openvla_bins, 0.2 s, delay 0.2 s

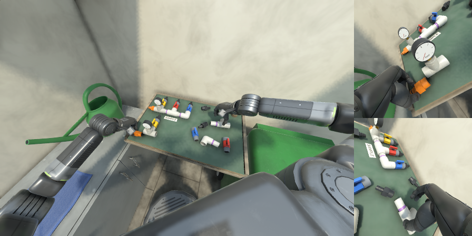R 245 3 671, 5 63 77, -30 -73 62, 58, tips 15 9 125, 23 81 126, 6 82 125, -10 41 66, -21 39 59. L -243 79 668, -1 65 76, -28 73 -62, 6, tips 16 -31 124, 16 -59 125, 6 -45 62, -10 -43 56, -22 -41 51. Base. Head -20 49. Camera 599, 0 -65 -76

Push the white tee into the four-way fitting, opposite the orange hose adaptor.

126 127 127 131 101 90 139 128 129 128 128 128 128 128 128 128 128 128 128 128 128 128 128 128 128 128 128 128 0 128 128 128 128 128 128 128 128 128 128 128 128 128 128 128 128 128 128 128 128
